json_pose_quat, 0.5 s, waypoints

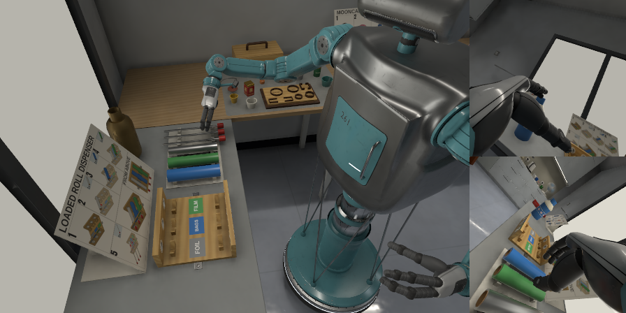R 450 -384 957, 32 16 -93, 42 86 29, 42, tips 15 18 125, 21 75 126, 4 75 125. L 268 320 1063, 61 -79 -7, -73 -53 -43, 96, tips 15 12 123, 21 -106 124, 4 -106 125. Base. Camera 650 472 1660, -24 -66 -71, -93 37 -4
{"right": {"position": [0.450, -0.384, 0.957], "rotation": [0.139, 0.239, 0.953, 0.119], "gripper": 0.042, "thumb": [0.015, 0.018, 0.125], "index": [0.021, 0.075, 0.126], "middle": [0.004, 0.075, 0.125]}, "left": {"position": [0.268, 0.320, 1.063], "rotation": [0.158, 0.571, -0.456, 0.664], "gripper": 0.096, "thumb": [0.015, 0.012, 0.123], "index": [0.021, -0.106, 0.124], "middle": [0.004, -0.106, 0.125]}, "base": [0.000, 0.000, 0.000]}

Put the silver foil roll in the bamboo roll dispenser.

{"right": {"position": [0.497, -0.430, 0.876], "rotation": [0.253, 0.136, 0.958, 0.019], "thumb": [0.015, 0.019, 0.125]}}
